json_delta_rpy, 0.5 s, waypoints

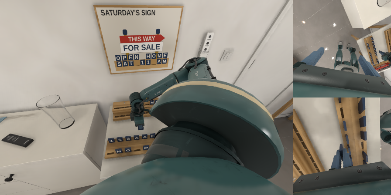R 296 -357 124, -5 -4 -100, -64 77 0, 7. L 383 163 541, 0 0 -100, 0 -100 0, 110. Base. Head -58 40. Camera 74 -72 650, 41 -65 -64, -85 -53 0

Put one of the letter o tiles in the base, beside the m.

{"right": {"position": {"x": 68.6, "y": -176.5, "z": 11.1}, "rotation": {"roll": -3.6, "pitch": 4.1, "yaw": 1.5}, "grip": 0.00}, "left": {"position": {"x": 0.1, "y": 0.1, "z": 0.0}}, "base": {"forward": -0.3, "left": 0.0, "turn_left": 0.0}, "head": {"pan": 0.1, "tilt": 0.0}}
